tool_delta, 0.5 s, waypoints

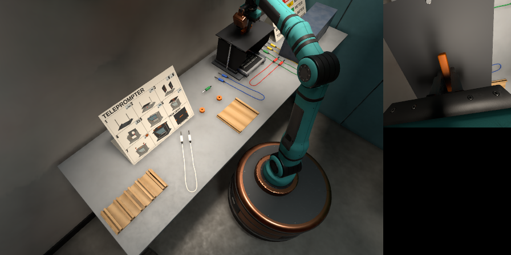R 311 823 1194, 0 100 0, 72 0 -69, 16. Base. Camera 1058, 0 84 54, 100 0 0

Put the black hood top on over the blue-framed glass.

R499500512500500500484 B500500500
